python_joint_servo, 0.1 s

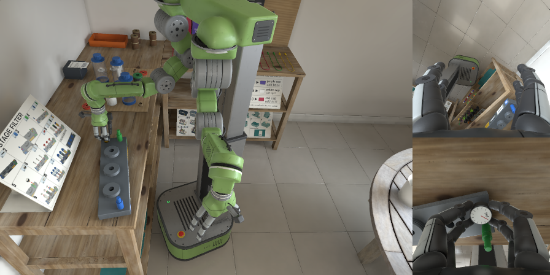R joints -6 -30 68 63 45 -127 162, 435 -158 76, 0 0 -100, -36 -93 0, 26, tips 19 -21 144, 18 21 145, -18 21 145, -18 -22 145. L joints 73 -43 96 65 106 163 -135, 180 511 221, 0 0 -100, 98 20 0, 126, tips 18 74 147, 18 -74 147, -18 -74 147, -18 74 147. Torso joints 832. Base. Camera 431 861 965, -35 -65 -68, -91 41 8
right.servo_j([-0.111, -0.516, 1.190, 1.095, 0.786, -2.215, 2.831])
right.gripper.move(0.026)
right.move_thumb(0.019, -0.021, 0.144)
right.move_index(0.018, 0.021, 0.145)
right.move_middle(-0.018, 0.021, 0.145)
right.move_ring(-0.018, -0.022, 0.145)
left.servo_j([1.266, -0.748, 1.678, 1.127, 1.857, 2.851, -2.355])
left.gripper.move(0.126)
left.move_thumb(0.018, 0.074, 0.147)
left.move_index(0.018, -0.074, 0.147)
left.move_middle(-0.018, -0.074, 0.147)
left.move_ring(-0.018, 0.074, 0.147)
torso.move(0.832)
base.move(0.000, 0.000, 0.000)

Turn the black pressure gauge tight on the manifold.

right.servo_j([-0.111, -0.512, 1.188, 1.105, 0.798, -2.236, 2.730])
right.gripper.move(0.029)
right.move_thumb(0.019, -0.022, 0.144)
right.move_index(0.018, 0.022, 0.145)
right.move_middle(-0.018, 0.022, 0.145)
right.move_ring(-0.018, -0.023, 0.145)
